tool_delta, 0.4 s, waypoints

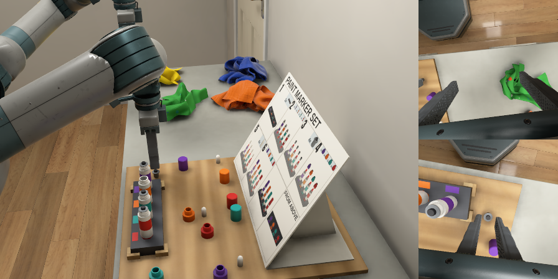R -175 680 1062, 0 100 0, -14 0 99, 28. L -255 502 1347, 0 100 0, -16 0 99, 128. Camera 746, -2 50 86, 100 4 0

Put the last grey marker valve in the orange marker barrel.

R500500522500500500500 L500500500500500500500
